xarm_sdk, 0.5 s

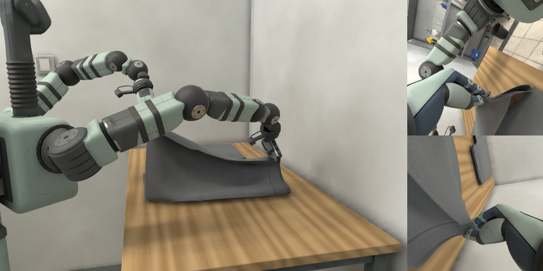R 704 -386 109, 30 -29 -91, 65 76 -3, 0, tips 15 31 106, 17 46 106, 5 42 107, -10 38 102. L 372 -127 245, 17 -20 -96, 63 77 -5, 0, tips 10 -30 106, 20 -41 105, 6 -43 108, -10 -38 103. Base. Camera -305 -916 419, 75 63 -20, 64 -77 -1
right.set_servo_cartesian([703.6, -385.9, 108.5, -178.2, 24.5, 140.4])
right.set_gripper_position(2)
right.move_thumb(14.6, 31.3, 105.5)
right.move_index(17.5, 46.1, 105.5)
right.move_middle(5.1, 42.0, 107.0)
right.move_ring(-10.5, 38.4, 101.7)
left.set_servo_cartesian([372.4, -126.8, 244.7, -177.1, 15.2, 141.4])
left.set_gripper_position(0)
left.move_thumb(10.1, -30.4, 105.5)
left.move_index(19.5, -40.9, 105.1)
left.move_middle(5.5, -43.2, 107.7)
left.move_ring(-10.4, -38.3, 102.5)
base.move(0.0, 0.0, 0.0)

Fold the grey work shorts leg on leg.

right.set_servo_cartesian([703.1, -385.5, 109.5, -178.2, 24.5, 140.4])
right.set_gripper_position(0)
right.move_thumb(14.5, 51.3, 97.5)
right.move_index(16.8, 37.1, 102.1)
right.move_middle(4.4, 33.1, 102.4)
right.move_ring(-10.4, 38.5, 102.1)
left.set_servo_cartesian([371.4, -126.0, 245.3, -177.1, 15.2, 141.4])
left.move_thumb(13.8, -51.2, 98.1)
left.move_index(16.6, -31.9, 101.5)
left.move_middle(3.8, -32.7, 102.7)
left.move_ring(-10.4, -39.0, 102.5)
base.move(33.7, 41.8, 0.0)
